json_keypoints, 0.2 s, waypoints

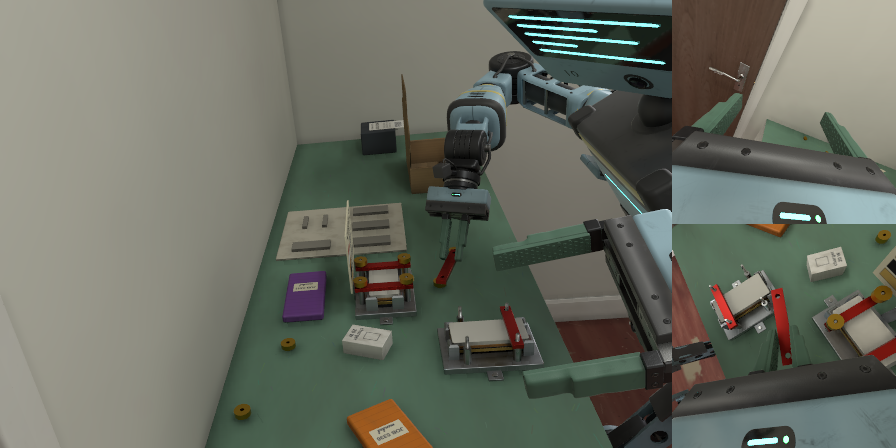R 416 -145 933, 23 62 -75, 94 -35 0, 17. L 430 491 1230, 98 -5 -18, 0 -96 27, 110. Base. Camera 524 890 1506, 8 -90 -43, -99 -4 -11
{"right": {"points": [388.4, -218.4, 1023.3, 398.7, -138.1, 932.9, 433.4, -150.9, 933.0]}, "left": {"points": [312.3, 496.9, 1251.7, 430.0, 428.0, 1247.4, 430.3, 553.3, 1212.7]}, "base": [0.0, 0.0, 0.000]}

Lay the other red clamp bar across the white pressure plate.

{"right": {"points": [375.2, -157.0, 1023.7, 375.4, -76.6, 933.2, 406.8, -83.0, 933.3]}, "left": {"points": [312.4, 497.2, 1251.3, 430.0, 428.2, 1247.0, 430.5, 553.4, 1212.2]}}
